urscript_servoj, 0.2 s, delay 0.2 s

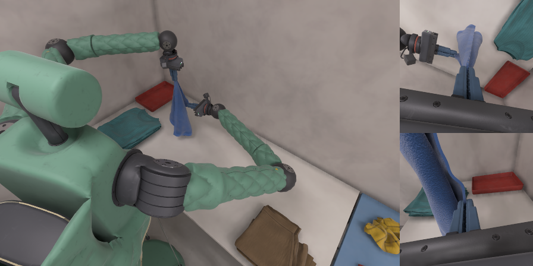R joints 47 45 -63 100 120 -27 -66, 812 -62 266, 30 92 -24, 95 -30 5, 3. L joints 94 30 -87 103 91 -91 -116, 761 -1 478, 8 -4 -100, 18 98 -2, 2. Torso joints 863. Base. Camera -163 -420 1124, 65 20 -73, 29 -96 0
servoj([0.8222, 0.7811, -1.0970, 1.7392, 2.1024, -0.4775, -1.1586]) # right
rq_move(248) # right
servoj([1.6465, 0.5177, -1.5130, 1.8053, 1.5809, -1.5828, -2.0299]) # left
rq_move(249) # left
set_torso([0.863])
set_base([0.000, 0.000, 0.0000])

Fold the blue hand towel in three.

servoj([0.9957, 0.7745, -1.1805, 1.6824, 1.9963, -0.6784, -1.1041]) # right
rq_move(244) # right
servoj([1.6412, 0.5647, -1.4953, 1.8436, 1.5585, -1.5487, -2.0741]) # left
rq_move(255) # left
set_base([0.000, 0.000, -0.0004])
